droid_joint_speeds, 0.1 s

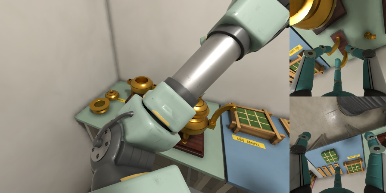R joints 117 16 -86 90 -108 126 122, 452 -33 287, 0 0 -100, 0 100 0, 142, tips 0 -82 147, 71 41 147, -71 41 147. L joints 133 5 129 92 -123 -68 -87, 442 493 164, 0 1 -100, -76 65 1, 41, tips 0 31 147, 23 -13 147, -24 -14 147. Torso joints 249. Base. Head 74 37. Camera 50 85 519, 22 77 -60, 96 -28 0

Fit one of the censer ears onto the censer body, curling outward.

[0.00, 0.00, 0.00, 0.00, 0.00, 0.00, 0.00, 0.00, 0.000, 0.000, 0.000, 0.000, 0.000, 0.000, 0.000, 0.000, 0.000, 0.00, 0.00, 0.00, 0.00, 0.00, 0.00, 0.00, 0.77, 0.000, -0.006, 0.030, 0.086, -0.058, 0.040, -0.094, -0.046, 0.040, 0.000, 0.000, 0.000, 0.00, 0.00, 0.00]
